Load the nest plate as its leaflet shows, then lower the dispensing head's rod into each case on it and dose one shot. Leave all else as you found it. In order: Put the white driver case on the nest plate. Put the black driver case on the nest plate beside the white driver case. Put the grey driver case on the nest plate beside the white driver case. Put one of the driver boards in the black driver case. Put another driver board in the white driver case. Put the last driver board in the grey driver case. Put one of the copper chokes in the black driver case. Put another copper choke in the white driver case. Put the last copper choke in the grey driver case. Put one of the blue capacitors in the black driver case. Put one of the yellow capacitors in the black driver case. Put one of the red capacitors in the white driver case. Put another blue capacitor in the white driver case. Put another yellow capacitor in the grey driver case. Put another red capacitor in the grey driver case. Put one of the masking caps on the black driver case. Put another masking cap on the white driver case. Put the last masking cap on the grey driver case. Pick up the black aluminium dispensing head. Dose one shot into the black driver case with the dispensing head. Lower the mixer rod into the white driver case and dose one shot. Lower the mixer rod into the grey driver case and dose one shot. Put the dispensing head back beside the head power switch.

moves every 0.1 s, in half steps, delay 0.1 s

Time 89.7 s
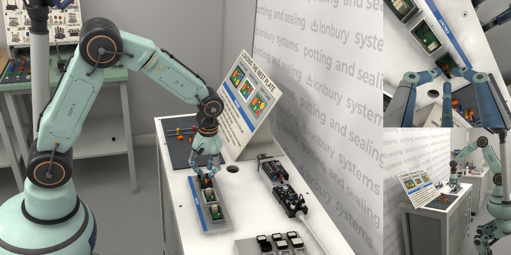C532 R514688500500600500441500581027t500479646i517510647m480512647e446576481

R482482593
R479494606500498500500
R478498607
R478500607
R478500610
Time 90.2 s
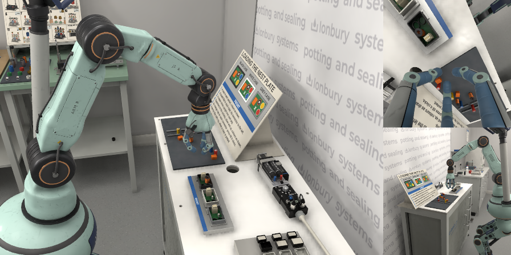C532 R509685526500600499440501580024t500480646i517510647m482510647e444576488

R478502610
R478504610502498501500
R479510601
R484518587
R488524566
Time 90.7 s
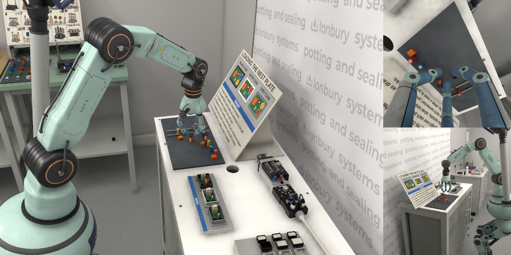C532 R503686554500600499440501580024t500480646i517510647m482510647e448581500

R493528541
R494522520
R498510506
hold
hold
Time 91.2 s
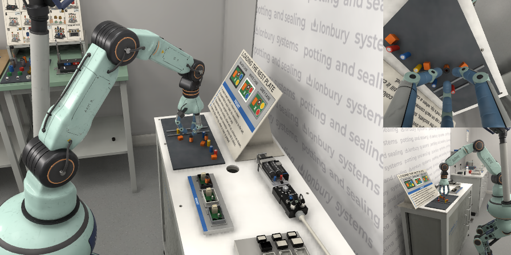C532 R501691562500600500440500580024t500480646i517510647m482510647e450586507

R500500500
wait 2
R503510499t500497500i502501500m498501500
R503520499
R501526498t500498500m499501500
R500524500
